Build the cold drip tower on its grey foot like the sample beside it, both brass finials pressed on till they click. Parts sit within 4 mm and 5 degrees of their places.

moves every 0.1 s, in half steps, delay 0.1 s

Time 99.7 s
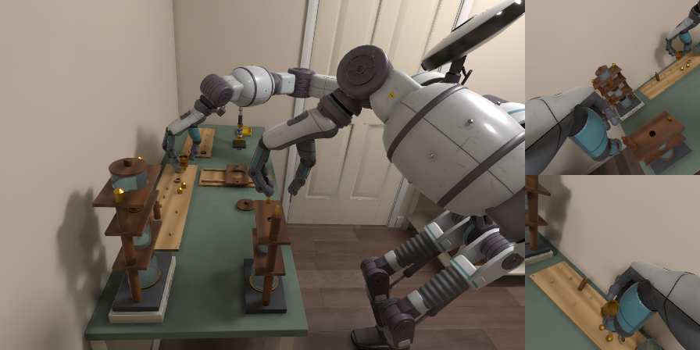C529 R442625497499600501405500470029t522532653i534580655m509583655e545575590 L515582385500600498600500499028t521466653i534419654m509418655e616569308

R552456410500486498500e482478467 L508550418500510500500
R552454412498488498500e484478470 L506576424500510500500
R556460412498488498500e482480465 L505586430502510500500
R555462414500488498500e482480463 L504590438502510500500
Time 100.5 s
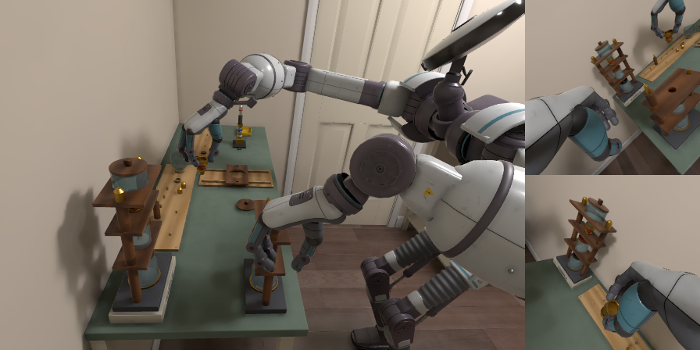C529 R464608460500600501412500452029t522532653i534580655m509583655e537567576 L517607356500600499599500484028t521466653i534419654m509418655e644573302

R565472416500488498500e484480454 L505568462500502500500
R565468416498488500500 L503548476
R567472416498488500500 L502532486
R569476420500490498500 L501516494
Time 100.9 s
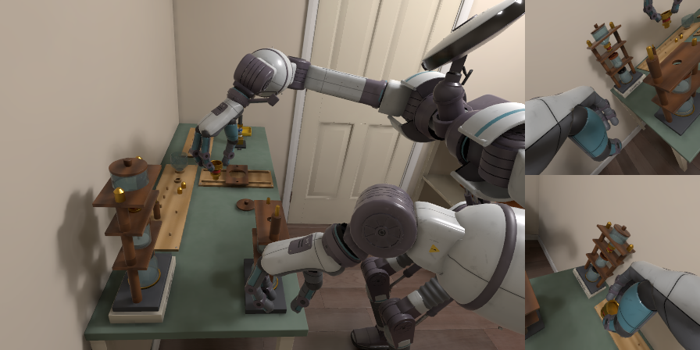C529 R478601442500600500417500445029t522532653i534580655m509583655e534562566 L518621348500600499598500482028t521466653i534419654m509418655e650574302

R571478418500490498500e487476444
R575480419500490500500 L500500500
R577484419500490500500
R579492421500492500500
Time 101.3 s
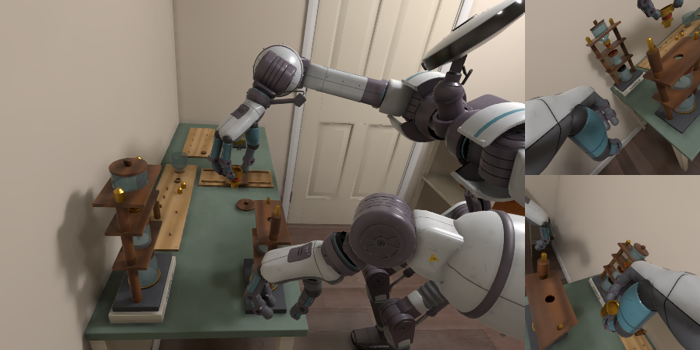C529 R492596425500600501421500439029t522532653i534580655m509583655e531558555 L518623347500600499598500482028t521466653i534419654m509418655e650574302

R576496423498494500500e491488440
R571504434e493486445
R561512445500498498500
R543516461
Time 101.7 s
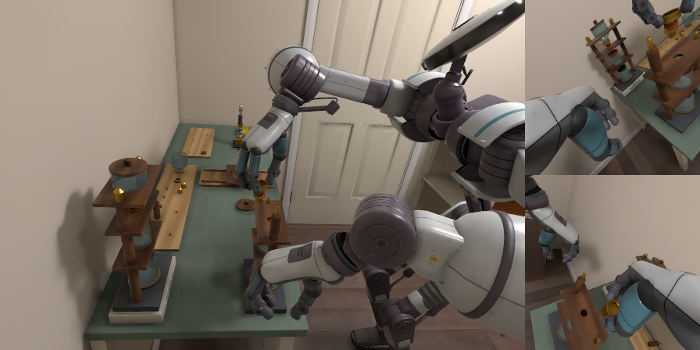C529 R508596410500600500424500435029t522532653i534580655m509583655e529555542 L518623347500600499598500482028t521466653i534419654m509418655e650574302

R525516477
R511514491498500500500
R504508497
hold
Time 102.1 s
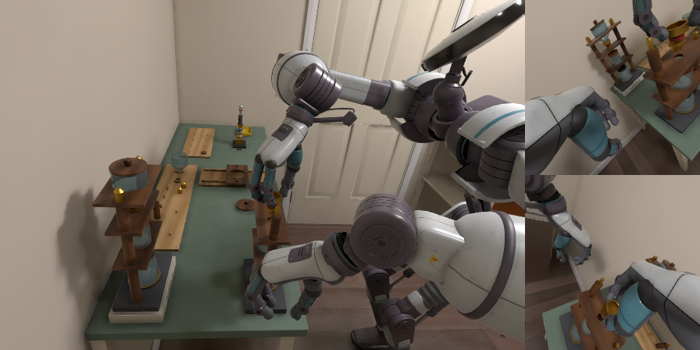C529 R515599404501600500424501435029t522532653i534580655m509583655e528557537 L518623347500600499598500482028t521466653i534419654m509418655e650574302

Ri499495499m499494498
R500500500
hold
hold
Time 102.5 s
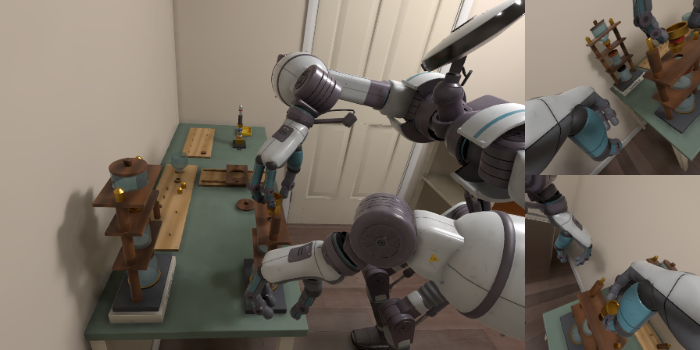C529 R515599404501600500424501435029t522532653i533580655m509583655e528557537 L518623347500600499598500482028t521466653i534419654m509418655e650574302

hold
R500512500504500501500
R498522500508500501500
R498524500
R498518500
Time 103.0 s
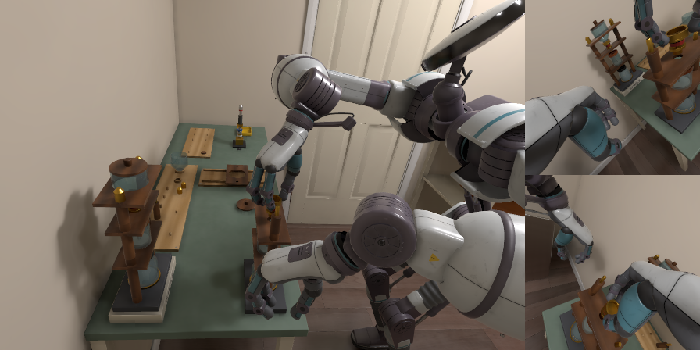C529 R515602404501600503424502435029t522532653i533580655m508583655e528557535 L518623347500600499598500482028t521466653i534419654m509418655e650574302

R500518502
R502520502
R500518502
R500510500502500500500
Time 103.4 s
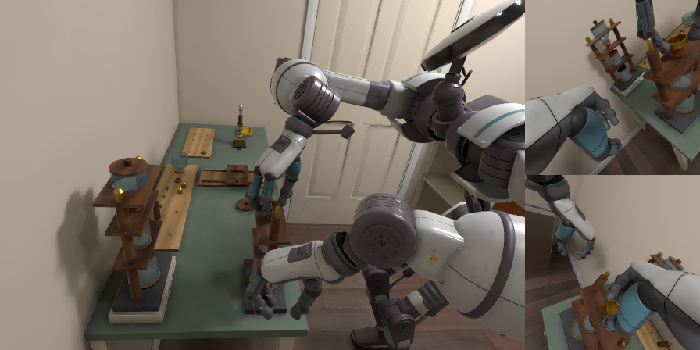C529 R514606404500600503424502435029t522532653i533580655m508583655e528560535 L518623347500600499598500482028t521466653i534419654m509418655e650574302

hold
hold
hold
Rt501508498i500496499m500495498
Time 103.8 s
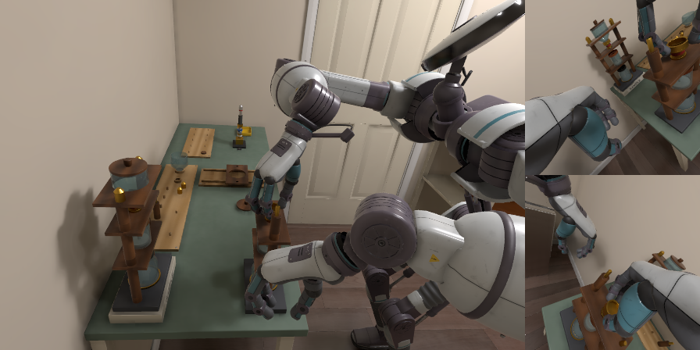C529 R514607404500600504424503435029t522532653i533580655m508583654e528560535 L518623347500600499598500482028t521466653i534419654m509418655e650574302

Rt500503500i500499500m500498500
Rt500499500i500501500m500501500
R500498500
Ri500501500m500501500
R500498500t500499500i500501500m500501500
R500492500t500497500i500503500m500503500e501488504
R500480500t500493500i500508500m500507500
R498462500t500495500i500508500m500505500
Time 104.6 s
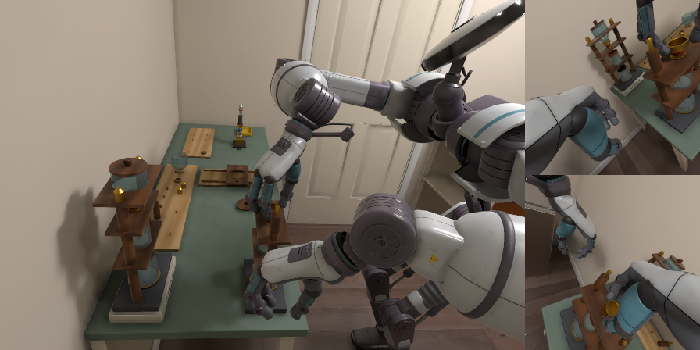C529 R514606404500600504424503435035t522529653i534583655m509586655e528559535 L518623347500600499598500482028t521466653i534419654m509418655e650574302

R496448503t500498500
R478434517500504500500
R456430531498506500500t500504500i500496500m500498500e507468523
R433450548498508500500t500506500i500494500m500494500e507478539
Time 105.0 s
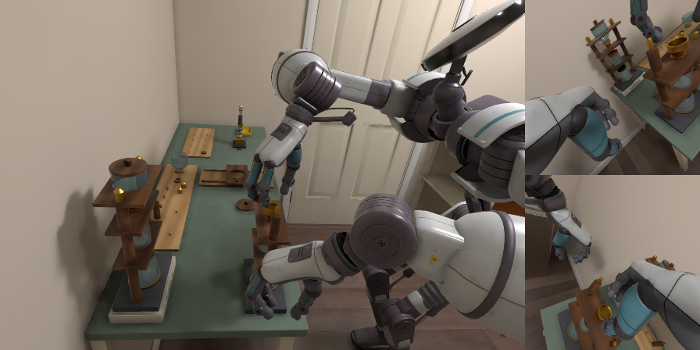C529 R513596405500600504424503436046t521524653i534591655m509591655e529554536 L518623347500600499598500482028t521466653i534419654m509418655e650574302

R415476562498508502500t500506500e506494547
R407504569500510500500t500501500m500499500e505512555
R407520567500512500500t500505499i500496499m500498499e502524547
R409528563500512502500t500502500i500499500m500499500e503528543
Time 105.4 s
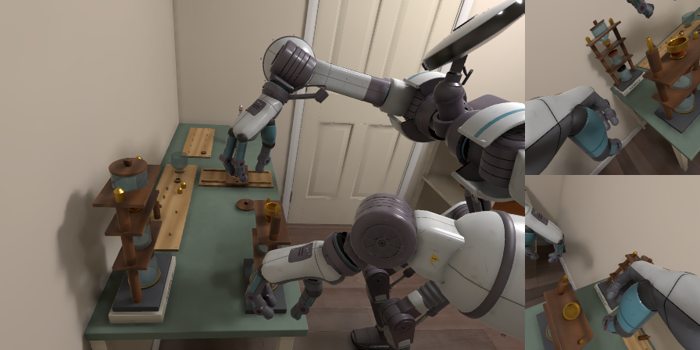C529 R497590417500600503420502440035t522530653i534585655m509586655e530552545 L519624347500600499598500482028t521466653i534419654m509418655e650574302

R411536563498512502500t500503499i500498499m500497499e504528545
R413548563498514500500t500499500i500501500m500499500e503528537
R413546562498514502500
R415552562500512502500
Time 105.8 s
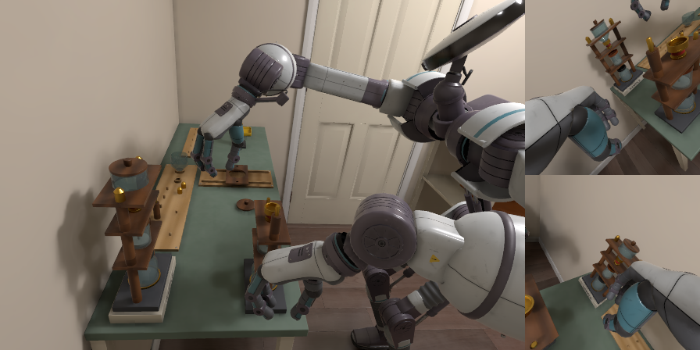C529 R478597430501600502415502448030t522533652i534583654m509584654e531558554 L518623347500600499598500482028t521466653i534419654m509418655e650574302

R418554560500512502500i500501500
R418554558500514502500e505530525
R420558558498514502500e503530521
R420560558498512502500e500530512
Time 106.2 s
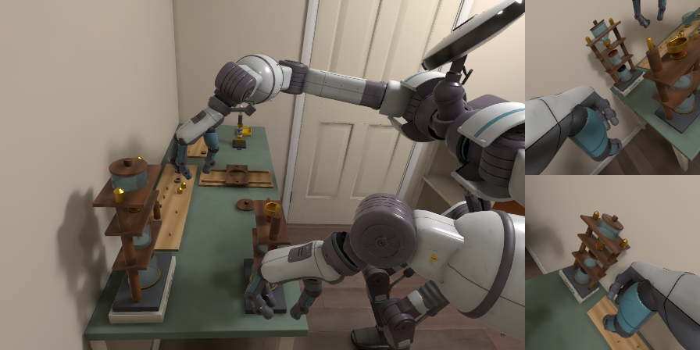C529 R461608443500600502410501456032t522532653i534584654m509584654e531565559 L518623347500600499598500482028t521466653i534419654m509418655e650574302

R420562558500512502500e502534512
R420560556500512502500e501532506
R422564557500510502500e500534502
R422566555500508502500e499534496
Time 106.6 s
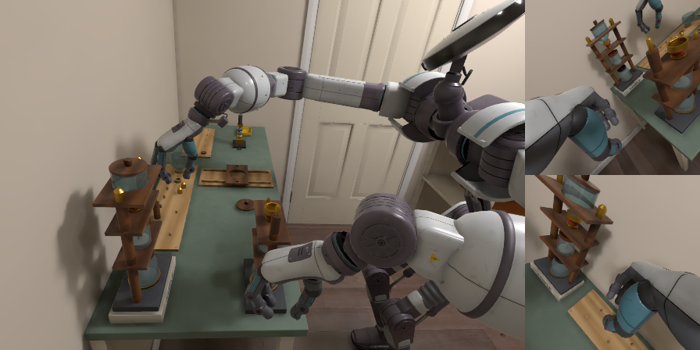C529 R444621455500600501407501464032t522532653i534584654m509584654e532572561 L518623347500600499598500482028t521466653i534419654m509418655e650574302

R427566553498508502500e499534496
R436564546
R449558538
R465542524500502502500
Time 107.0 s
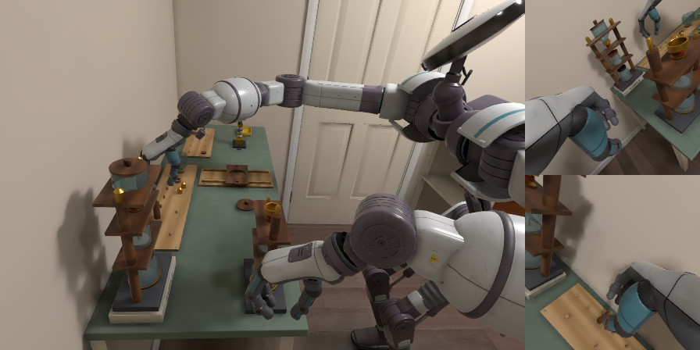C529 R429634466500600500405500469032t522532653i534584654m509584654e531579560 L518624347500600499598500482028t521466653i534419654m509418655e650574302

R480530512
R492516503
R498508500
hold
